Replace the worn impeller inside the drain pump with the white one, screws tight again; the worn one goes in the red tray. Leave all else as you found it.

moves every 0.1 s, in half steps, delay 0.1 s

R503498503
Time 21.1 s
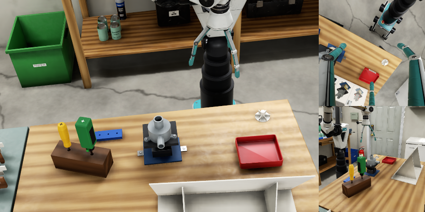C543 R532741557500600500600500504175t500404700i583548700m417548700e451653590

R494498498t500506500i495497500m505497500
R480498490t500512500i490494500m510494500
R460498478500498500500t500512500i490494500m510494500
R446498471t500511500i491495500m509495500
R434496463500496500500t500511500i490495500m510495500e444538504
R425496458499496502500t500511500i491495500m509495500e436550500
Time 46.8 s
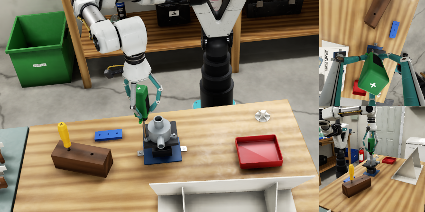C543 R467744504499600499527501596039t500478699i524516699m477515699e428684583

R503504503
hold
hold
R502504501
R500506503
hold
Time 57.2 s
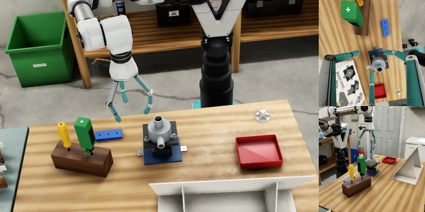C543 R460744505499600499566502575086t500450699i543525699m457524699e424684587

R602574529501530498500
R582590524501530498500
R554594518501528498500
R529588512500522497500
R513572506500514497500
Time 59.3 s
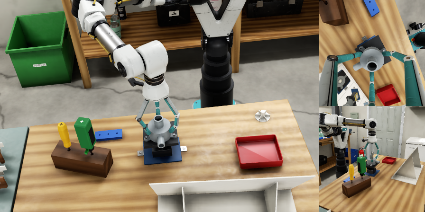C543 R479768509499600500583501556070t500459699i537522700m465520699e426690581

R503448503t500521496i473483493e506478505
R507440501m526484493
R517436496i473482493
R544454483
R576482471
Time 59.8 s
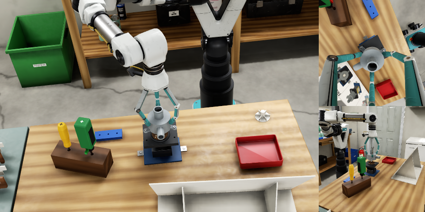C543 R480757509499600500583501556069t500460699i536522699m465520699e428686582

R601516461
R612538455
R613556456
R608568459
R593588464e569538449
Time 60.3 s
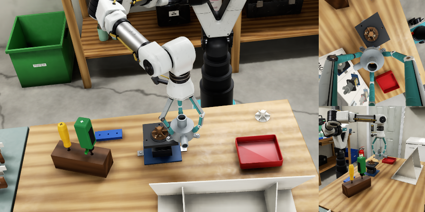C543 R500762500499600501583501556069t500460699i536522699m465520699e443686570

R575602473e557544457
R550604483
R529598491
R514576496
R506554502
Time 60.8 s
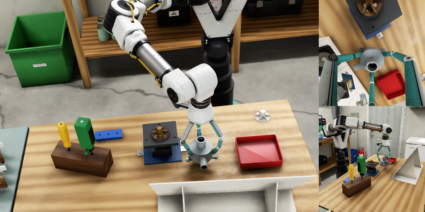C543 R512783495499600500583501556069t500460699i536522699m465520699e455694561

R503532503
R500522503
R502516501i474481493m526485493
R502512501
R503508503
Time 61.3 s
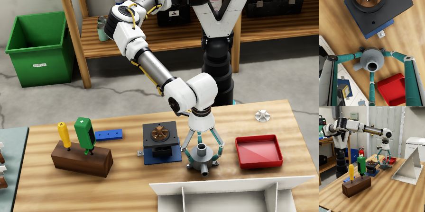C543 R513790495499600500583501556069t500460699i537521699m466521699e455698560

hold
hold
hold
hold
hold
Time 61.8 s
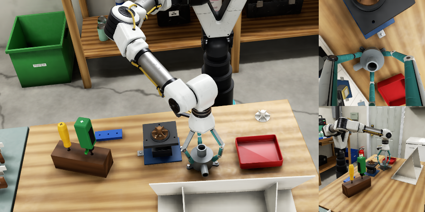C543 R513791495499600500583501556069t500460699i537521699m466521699e455699560

R502498501t500516497i478486495m520487495
Rt500506499i492495499m508495499
R502496501t500499500i501500500m499500500
Rt500499500i501501500m499501500
Rt500499500i501501500m499501500
R502494504t500498500i501501500m498501500
R502478504t500495500i504502500m495503500
R500456503t500494500i504502500m494503500
R492424506t500496501i502501500m496502500
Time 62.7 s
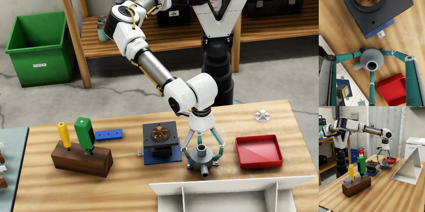C543 R513789495499600500583501556080t500454699i541524700m461524699e455698560

R478404513m498500500
R449404525
R419418538
R394438548e410472560
R384454553
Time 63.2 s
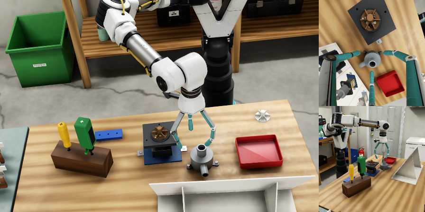C543 R503772498499600499583501556085t500451700i542525700m458524699e448691566

R387466553
R398474549
R419480538
R442484529
R469490518
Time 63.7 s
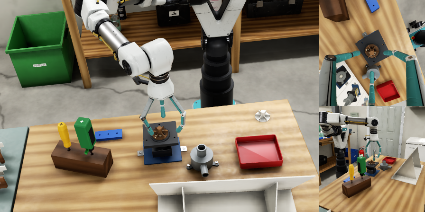C543 R482765508500600499583501556085t500451700i542525700m458524699e430688579

hold
hold
hold
R503502503t500503500i498499500m502499500
R502506501t500505500i496497500m504498500
R500510503501500498500t500505500i496497500
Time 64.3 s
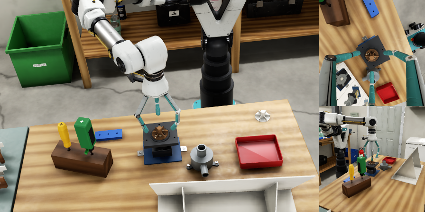C543 R479765509499600500583501556084t500452700i542524700m458524699e427688582

R500512503t500505500i496497500m504498500
R502512504t500505500i496498500m504497500
R503512503t500505500i495498500m504497500
R503514503t500505500i495498500m504498500
R502514501t500505500i496498500m504498500
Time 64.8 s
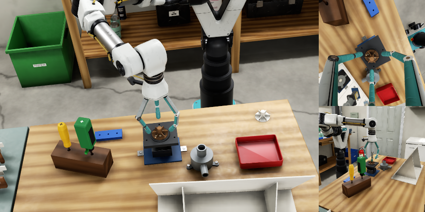C543 R479768510500600501583500556068t500461700i535520700m465520699e426690581

R502514501t500505500i496497500m504498500
R502512501t500506500i496497500m504498500
R503512503t500506500i496497500m504498500
R502510504t500506500i495497500m504498500
R502508504t500506500i495498500m504497500
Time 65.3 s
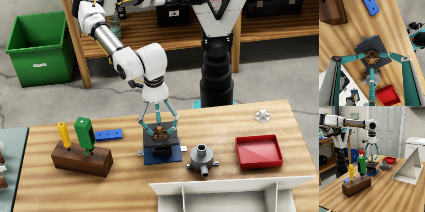C543 R479771509500600501583500556052t500469700i529516700m470517699e426691581

Rt500506500i495498500m504497500
Rt500506500i495497500m504498500
Rt500506500i496497500m504498500
Rt500506500i495497500m504498500
Rt500506500i495497500m504498500
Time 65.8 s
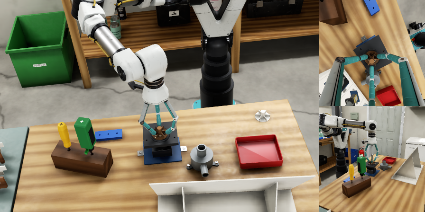C543 R479772510500600501583500556035t500479700i521512700m477513699e426692581

Rt500506500i495497500m504498500
Rt500506500i495497500m504498500
Rt500506500i495497500m504498500
Rt500501500i495497500m504498500
Ri495497500m504498500
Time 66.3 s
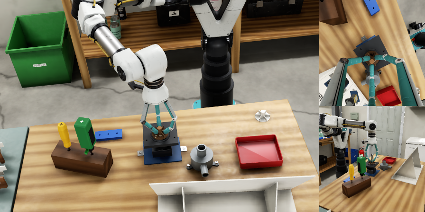C543 R479772509500600501583500556019t500488700i513508700m483510699e426692581

Ri495497500m504497500
Ri500500499m504497500
Rm504498500
Rm504498500
Rt500506498i493496498m504498498
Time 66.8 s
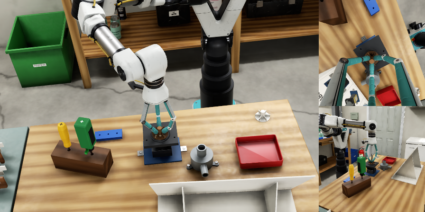C543 R479772510500600501583500556014t500487700i512506700m488507700e426691581

Rt500509497i489494497m506496497
R502496501t500507498i491495498m504497498
R502486501t500507497i491495497m506496497
R503472503t500508497i490494496m508495496
R503462503i489493496m509494496e502486504
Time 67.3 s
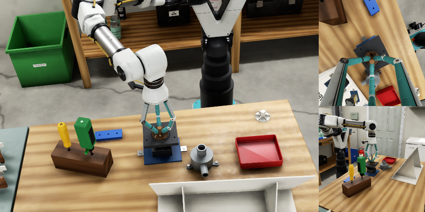C543 R479772510500600501583500556012t500488700i510506700m489507699e426691581

R507458501e505482504
R524458500i489494496
R548464497
R579484495
R606506492
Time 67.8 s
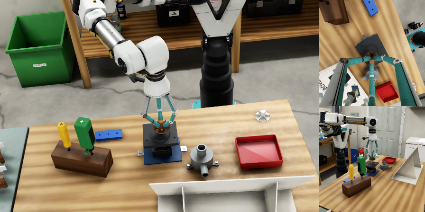C543 R482764509500600500583500556011t500489699i510506699m489506699e428688580

R623526494
R630534492
R631534490m510495497e582504447
R630534492e586508448
R628534490e589512450
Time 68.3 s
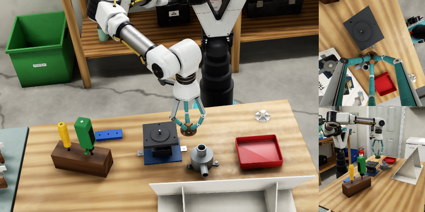C543 R505768507500600501583500556011t500489699i510506699m489506699e443687570

R630536492498500499500e592516453
R628534490
R630534492
R628534490
R628536490
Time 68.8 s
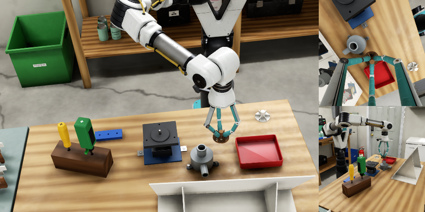C543 R532775504500600501583500556011t500489699i510506699m489507699e464689560

R620532491
R609528494t500507498m511496496
R585522497
R562516499
R535508499
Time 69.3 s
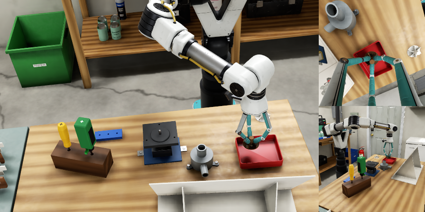C543 R555782502500600501583500556011t500489699i510506700m489507699e484695554

hold
hold
hold
hold
hold
hold
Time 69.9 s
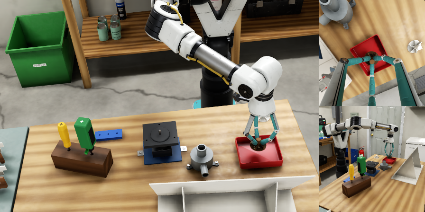C543 R560783502500600500583500556011t500489699i510506700m489507699e488696554

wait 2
R500506500506500500500
R500514497508500499500
R500530497508500499500
R503542500
R503544503
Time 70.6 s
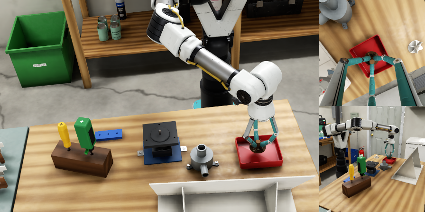C543 R559786501500600504583497556011t500489699i510506700m489507699e489699553

R503538503
R502528501
R500520503
hold
hold
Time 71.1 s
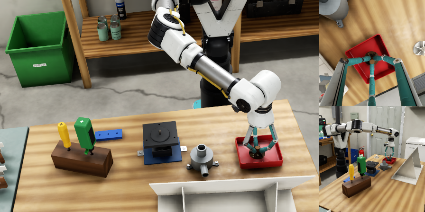C543 R559793501500600505583497556011t500489699i510506700m489507699e490703552

hold
Rt500505499i491496497m508496497
Rt500502500i497499499m503499499
Rt500499500i501500500m499500500
R502494501i501500500m499501500
R503478503t500498500i501501500m498501500
R505462510500502500500t500498500i502501500m498501500
R513458540497506500500t500494500i506503500m495503500
R521466577497510500500t500489500i510506500m491505500e481452510
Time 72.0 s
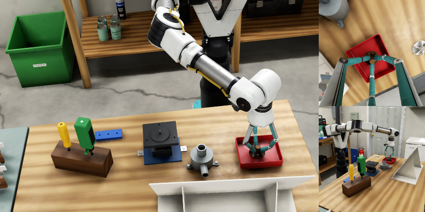C543 R560791501501600505583497556016t500486700i512507700m487509699e489702552

R527482609496514502500t500486500i512507500m488506500e477452511
R531490626496516502500m492504500
R534496634499516502500
R536498635499516502500
R534500628499514502500
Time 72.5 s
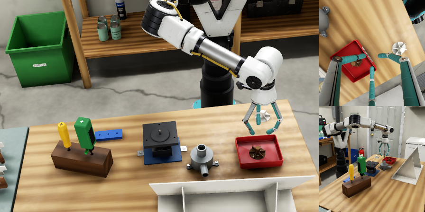C543 R565787521500600501588499548046t500471700i525515700m474515699e485692555

R530500617497514500500e511464512
R523500595e512470511
R517500568500508500500e510482506
R511500539e509494502
R505500518
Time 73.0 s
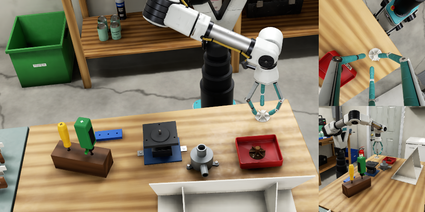C543 R570787543500600499591500540046t500471700i526515700m474515699e488685557

hold
hold
hold
R503510503t500505500i495497500m504498500
R505520504
R506528502t500505500i495497500m504498500
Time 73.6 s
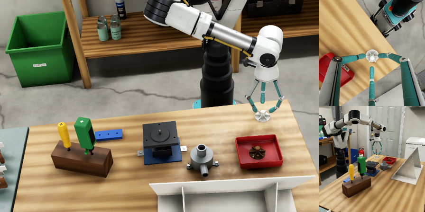C543 R571787545500600500592500539044t500472700i525514700m475515699e488684557

R506528502t500505500i495497500m504498501
R504528501t500505500i495497500m504498501
R503526503t500505500i495497500m504497500
Rt500505500i495497500m505496500
R500510503t500505500i495497500m505497500
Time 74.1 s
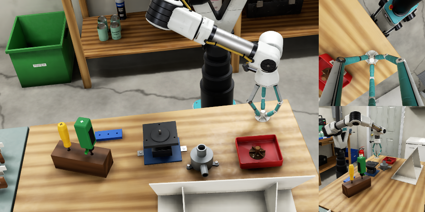C543 R571793545500600500592500539027t500481700i516509700m482511700e490688556

R502502501500500500500t500505500i495497500m505497500
Rt500505500i495497500m505497500
Rt500505500i495497500m505497500
Rt500501500i499499500m501499500
Rt500505498i493496497m506497497
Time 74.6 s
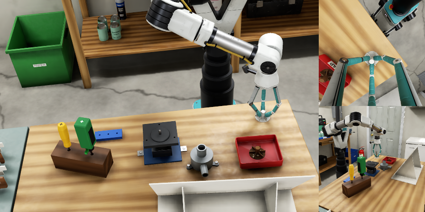C543 R571795545500600500592500539013t500487700i510506701m488507700e490688556

Rt500509496i488493494m511494495
Rt500512495i484491493m515491493
R500496503i486491494
R500486503
R499470502
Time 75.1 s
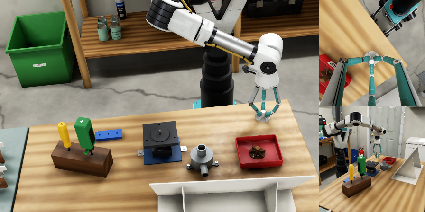C543 R571795545500600500592500539010t500488699i509506700m489506699e490688556

R491450498i486490494
R477436493500498500500
R448434481500496500500
R417442470
R394456460500496500500
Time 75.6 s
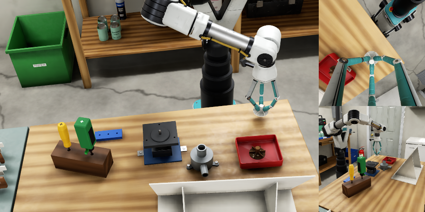C543 R568785544500600500592500540010t500488699i509506700m489506699e484684558

R384464456
R382468455502496501500
R382470455
R382470455500496503500
R381470454499496502500e409500537
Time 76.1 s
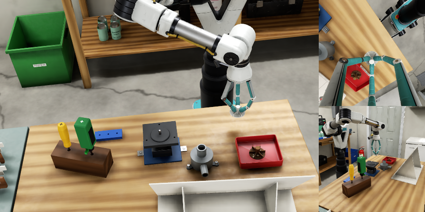C543 R544777535501600500590499543010t500488699i509506700m489506699e462682563

R381470454499496502500
R381470457
R382470455502496501500
R382470455
R381470454500496500500
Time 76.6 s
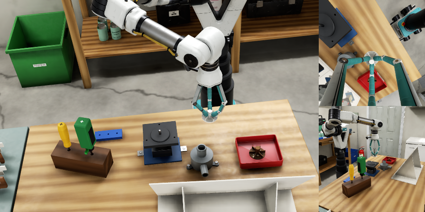C543 R519771525500600500589500545010t500488699i509506700m489506699e444683571

R381470454499496502500i487489494
R380470455499496502500e448510534
R382470455e457508531
R390472459499496502500e462508528
R404478464e470510522
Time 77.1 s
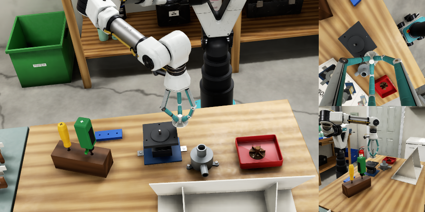C543 R494765515500600501588499547010t500488699i509505700m490506699e432686579

R429494475
R455508484
R480512493
hold
hold
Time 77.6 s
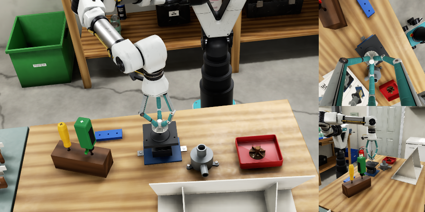C543 R479764510500600500587500549010t500488699i509505700m490506699e427687582

hold
hold
R500504503501498498500
R500512503503498497500
R500516503501500496500t500511497m513492495
R502516501
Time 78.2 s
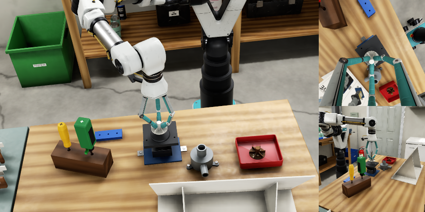C543 R479766510501600501587499549010t500488699i509505700m490506699e427688582

R503512503
R503512503500500500500
R503516503
R503518503
R503520503
